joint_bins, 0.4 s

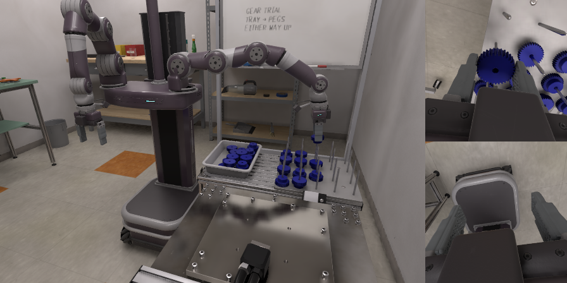R joints -17 19 39 113 0 10 16, 332 -106 131, 0 0 -100, 0 -100 0, 94. L joints 97 84 -18 55 0 52 -3, -12 776 116, -1 11 -99, 100 7 0, 50. Torso joints 578. Base. Camera 1087 691 524, -87 -31 -39, -33 94 -2

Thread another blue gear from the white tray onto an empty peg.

128 128 128 128 128 128 128 255 128 153 133 99 128 126 128 114 128 128 128 128
